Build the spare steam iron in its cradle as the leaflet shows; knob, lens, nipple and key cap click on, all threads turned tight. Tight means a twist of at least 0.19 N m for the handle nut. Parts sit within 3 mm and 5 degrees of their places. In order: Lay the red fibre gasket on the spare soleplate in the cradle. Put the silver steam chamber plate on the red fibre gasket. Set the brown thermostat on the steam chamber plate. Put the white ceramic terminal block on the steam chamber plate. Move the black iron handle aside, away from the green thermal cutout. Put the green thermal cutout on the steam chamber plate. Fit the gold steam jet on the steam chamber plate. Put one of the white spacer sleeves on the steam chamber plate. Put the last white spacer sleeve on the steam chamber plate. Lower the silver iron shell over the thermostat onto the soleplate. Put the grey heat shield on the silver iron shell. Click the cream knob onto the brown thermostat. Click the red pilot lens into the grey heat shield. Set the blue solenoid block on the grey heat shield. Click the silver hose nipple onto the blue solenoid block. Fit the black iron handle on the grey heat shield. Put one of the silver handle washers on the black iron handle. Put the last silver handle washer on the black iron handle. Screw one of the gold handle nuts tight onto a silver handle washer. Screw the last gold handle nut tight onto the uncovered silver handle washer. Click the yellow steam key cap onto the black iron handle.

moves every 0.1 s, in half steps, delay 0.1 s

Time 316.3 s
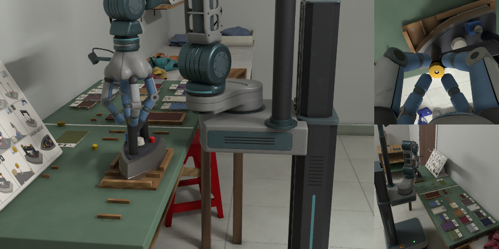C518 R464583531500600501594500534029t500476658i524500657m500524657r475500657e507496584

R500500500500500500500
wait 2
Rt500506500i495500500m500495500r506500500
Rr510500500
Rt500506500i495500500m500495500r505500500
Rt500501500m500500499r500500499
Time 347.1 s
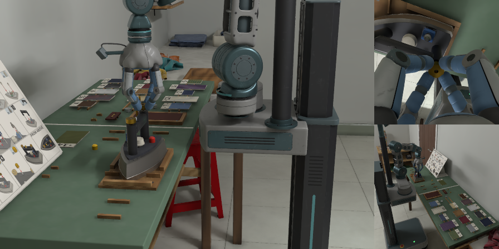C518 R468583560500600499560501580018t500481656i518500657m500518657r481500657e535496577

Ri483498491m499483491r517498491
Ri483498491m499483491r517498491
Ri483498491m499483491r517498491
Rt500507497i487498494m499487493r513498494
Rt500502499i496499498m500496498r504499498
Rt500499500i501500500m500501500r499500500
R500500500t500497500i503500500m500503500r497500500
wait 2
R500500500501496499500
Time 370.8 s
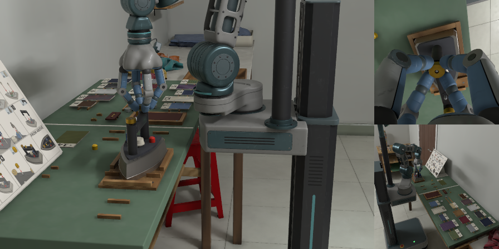C518 R468583560500600500528500404020t500481657i520500657m500519657r481500657e531498589

R500500500500612500500
R501500499500614500500
R501500499500612500500
R501500499500612500500
R500500500500612500500
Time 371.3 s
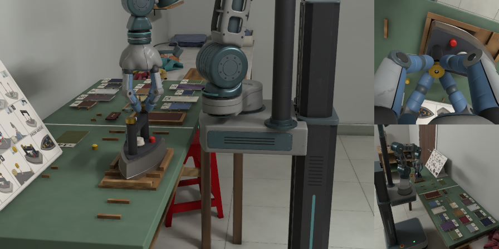C518 R468583560500600500424500435020t500481657i520500657m500519657r481500658e533497583

R500498500500612500500
R501498499499612501500
R501500499499614501500
R500500500500614500500
R499500499500612500500
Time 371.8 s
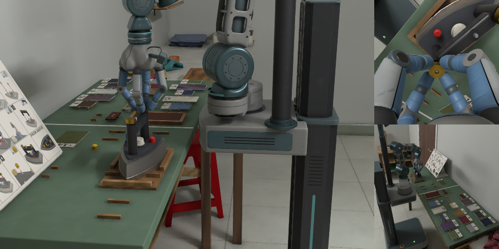C518 R468583560500600500403500523019t500481657i520500657m500519657r481500658e534496580

R499500499499612501500
R500498500499612501500
R499498499500612500500
R499500499500614500500
R500500500500614500500
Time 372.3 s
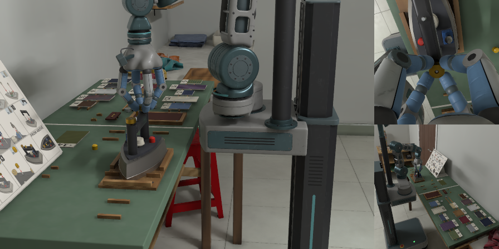C518 R468583560500600500471500596020t500481657i520500657m500519657r481500658e534496578

R500498500500612500500
R500500500500612500500
R500500500501612501500
R500498500501608501500
R500500500500580500500
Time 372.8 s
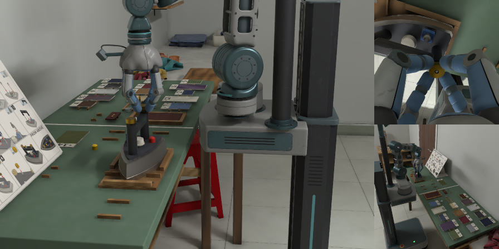C518 R468583559500600500574500567020t500481657i520500657m500519657r481500658e535496577

R500500500500546500500
R500498500500520500500
hold
hold
hold
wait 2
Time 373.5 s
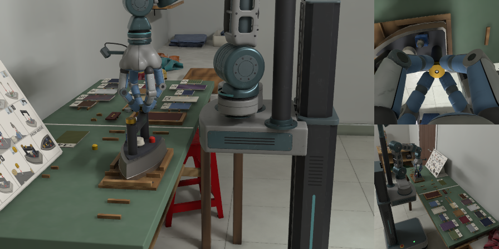C518 R468584559500600500587500550020t500481657i520500657m500519657r481500657e535496576

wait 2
Rt500505498i492500497m500492497r508500497
Rt500501500i501500500m500499500r501500500
R500498500t500498500i502500500m500502500r498500500
Rt500496500i504500500m500504500r496500500
Rm500503499r497500499
hold
Rt500499500i501500500r498500500
Rt500499500m500501500
R500500500500484500500
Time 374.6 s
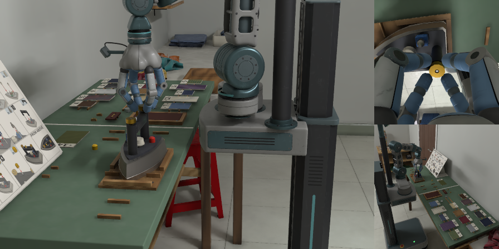C518 R468583559500600500587500550029t500476658i524500657m500524657r477500657e535496576

R500500500500456500500r499500500
R500500500500428500500e502498496
R500500500500404500500
R500500500500392500500
R499500501500388500500
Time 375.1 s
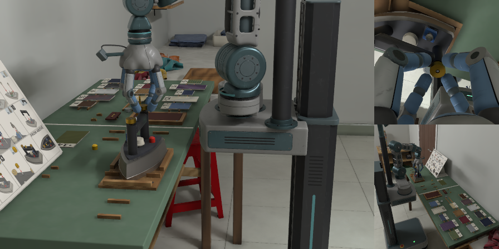C518 R468583559500600500535500594030t500476658i525500657m500524657r475500658e534496576

R500500503500388500500
R501498501500388500500
R500498500500388500500
R500500500500386500500
R500502500500386500500e499500501
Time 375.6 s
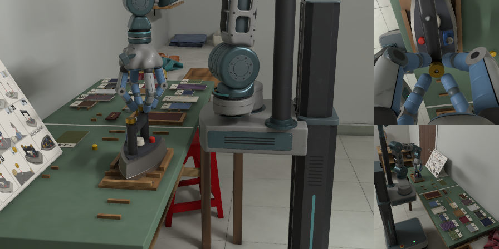C518 R468583559500600500445500583030t500476658i525500657m500524657r475500658e534496578

R500500500500388500500
R500500500500388500500
R499500501501388499500
R499500501501388499500
R500500500500388500500
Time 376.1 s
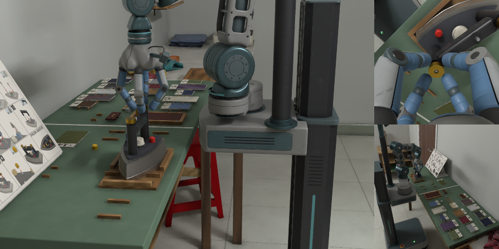C518 R468583560500600500400500494030t500475658i525500657m500524657r475500658e534496580

R500500500500386500500
R500500500500386500500e497502511
R500498500500388500500
R501500501500388500500
R500500500500388500500
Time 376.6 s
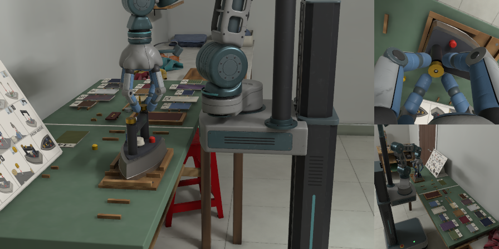C518 R468583559500600500455500411030t500475658i525500657m500524657r475500658e533497584

R500500500500388500500
R500500500501388499500e492502518
R500500500500388500500
R500500500500388500500
R501500501500388500500
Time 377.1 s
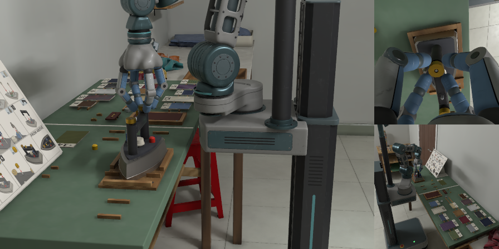C518 R468583559500600500563500422030t500475658i525500657m500524657r475500658e530498591

R500500500500388500500e489502523
R500500500500386500500
R500500500500404500500
R499498501500438500500
R500498500500468500500
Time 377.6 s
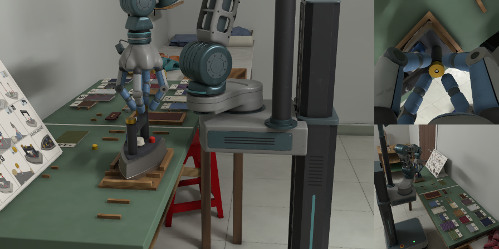C518 R468583560500600500600500499030t500475658i525500657m500524657r475500658e526499597

R500500500
hold
hold
hold
Rt500506500i490500500m500490500r505500500
hold
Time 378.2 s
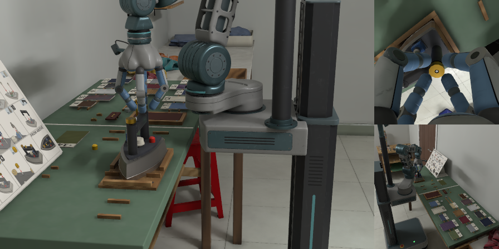C518 R468583560500600500600500504029t500476658i524500657m500524657r476500658e526499598

Rt500506500i495500500m500495500r505500500
Rt500501499i500500499m500501499r505500499
Rt500503499i496500498m500496498r502500499
Rt500509496i485500493m500485493r511500495
Rt500514493i477500489m500477489r518500490
Ri478500489r519500490
